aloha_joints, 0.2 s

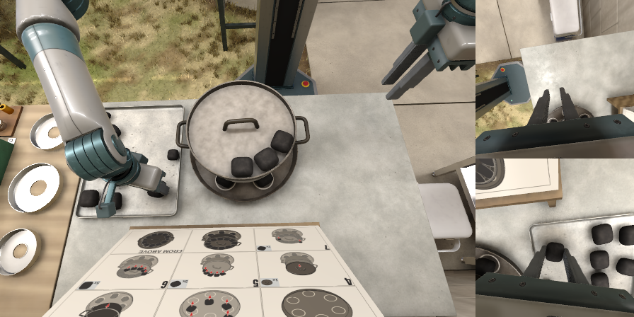R joints 89 51 -102 75 93 -77 39, 683 -446 827, 0 0 -100, -26 -97 0, 43. L joints 96 32 -80 113 -80 100 -8, 527 115 1026, 0 0 -100, 100 -1 0, 27. Torso joints 659. Camera 824 -205 1426, -34 -2 -94, 2 100 -3
[1.682, 0.560, -1.398, 1.979, -1.397, 1.743, -0.136, 0.21, 1.551, 0.886, -1.783, 1.314, 1.617, -1.346, 0.683, 0.34, 0.659]

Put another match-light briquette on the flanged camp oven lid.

[1.683, 0.561, -1.399, 1.981, -1.396, 1.741, -0.135, 0.21, 1.617, 0.894, -1.775, 1.352, 1.628, -1.411, 0.666, 0.32, 0.660]
